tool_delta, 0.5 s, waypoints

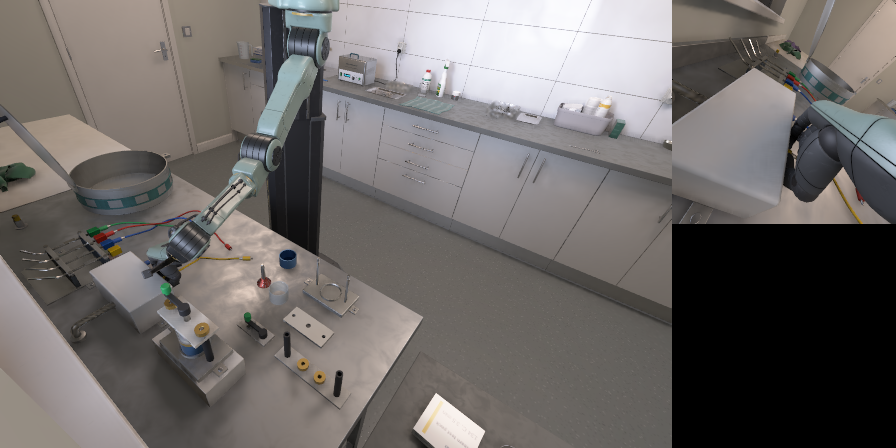R -432 708 642, -13 99 1, -73 -10 67, 0, tips 18 45 126, 25 69 130, 8 54 76, -13 52 67. Base. Camera 745, 4 59 80, 100 -7 0

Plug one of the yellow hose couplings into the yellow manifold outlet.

R496501500500499502500t508526483i506473481m500500500r500500500 B500500500
